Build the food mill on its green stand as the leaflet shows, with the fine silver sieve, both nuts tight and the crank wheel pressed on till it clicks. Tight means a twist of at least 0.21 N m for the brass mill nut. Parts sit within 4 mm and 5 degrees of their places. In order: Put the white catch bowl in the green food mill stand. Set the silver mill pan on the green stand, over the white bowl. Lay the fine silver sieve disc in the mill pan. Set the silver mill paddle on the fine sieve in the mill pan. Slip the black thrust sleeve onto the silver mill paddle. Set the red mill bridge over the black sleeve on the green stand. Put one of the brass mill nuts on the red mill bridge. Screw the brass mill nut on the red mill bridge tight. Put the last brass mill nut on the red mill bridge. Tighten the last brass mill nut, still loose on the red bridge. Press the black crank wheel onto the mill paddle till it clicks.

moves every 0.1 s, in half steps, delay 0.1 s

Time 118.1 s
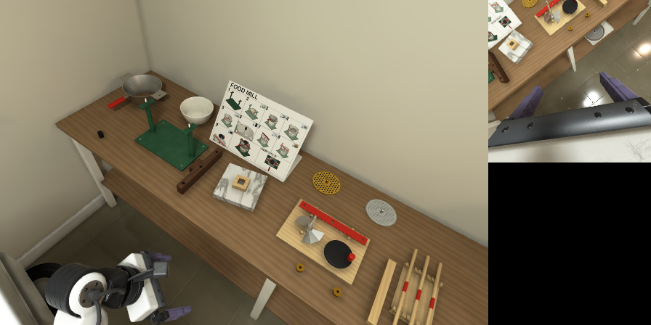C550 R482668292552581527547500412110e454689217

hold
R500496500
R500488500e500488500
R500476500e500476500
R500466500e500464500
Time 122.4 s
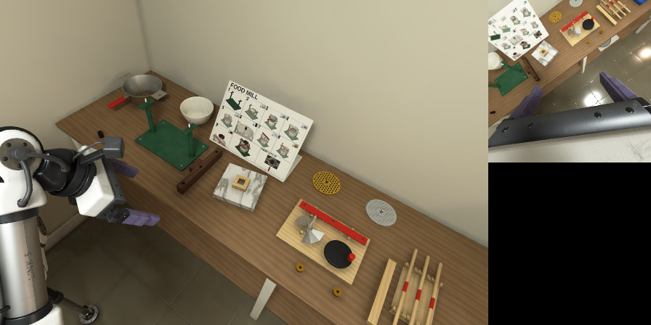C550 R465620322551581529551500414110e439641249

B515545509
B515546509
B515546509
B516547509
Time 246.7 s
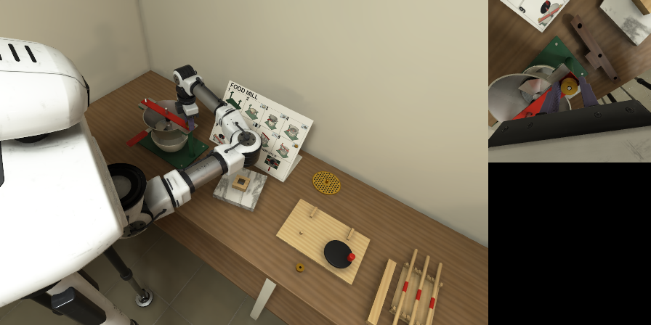C550 R467706458500600500554500416035e519654384

R500500500500390500500e500504500
R500500500500388500500
R500500500500388500500e500502500
R500500500500390500500
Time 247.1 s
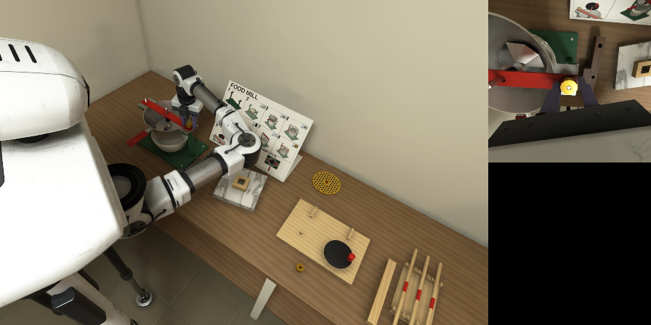C550 R467706457500600500599500488035e519656384

R500500500500414500500
R500500500500454500500
R500500500
hold
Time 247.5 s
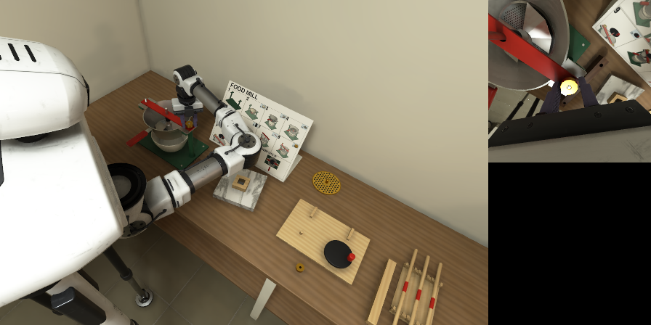C550 R467706458500600500596500528035e519657385

R500500500500502500465
hold
hold
hold
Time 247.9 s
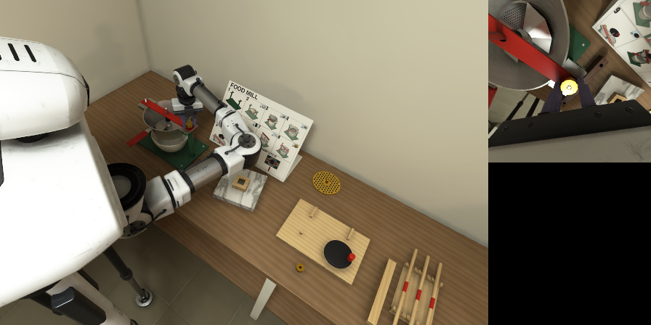C550 R467706458500600500596500527027e519657385

hold
hold
R500500500500524500500e502492496
R500500500500564500500
R500500500500596500500e502494496
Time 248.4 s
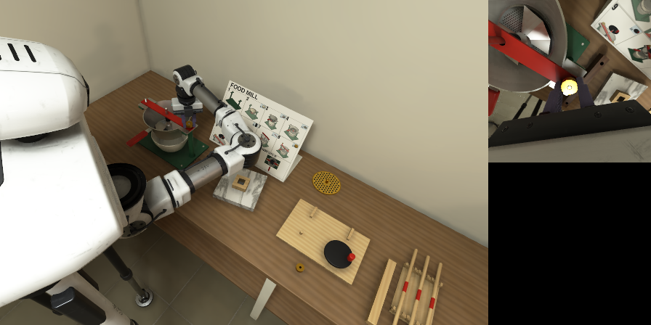C550 R467706457500600500600500508027e519656384

R502500500500610500500
R502500500500612500500e502494496
R502500500500610500500
R502500500500610500500e502492496
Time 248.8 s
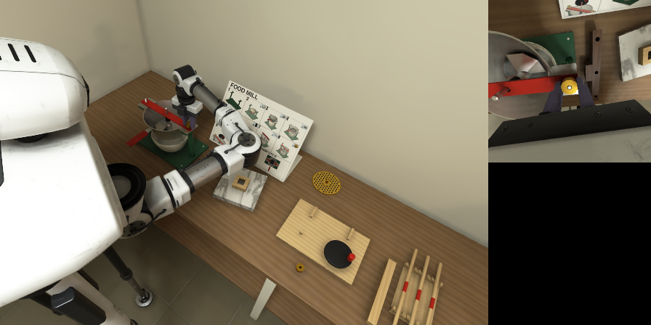C550 R467706458500600500577500436027e519655384

R502500500500612500500
R502500500500612500500e502492496
R502500500500610500500
R502500500500610500500
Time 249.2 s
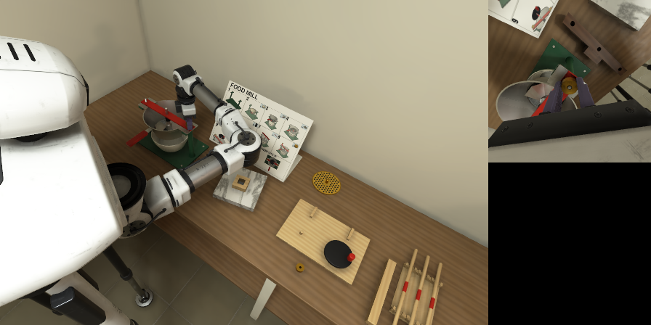C550 R467706458500600500509500400027e519654384

R502500498500612500500e500490498
R502500498500612500500
R502500498500610500500
R502500498500610500500e502494496
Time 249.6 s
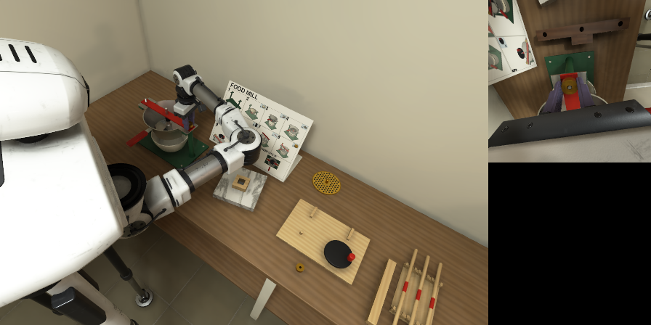C550 R467706458500600500436500423027e519653384

R502500498500610500500
R502500498500612500500e500488498
R502500498500612500500
R502500498500610500500
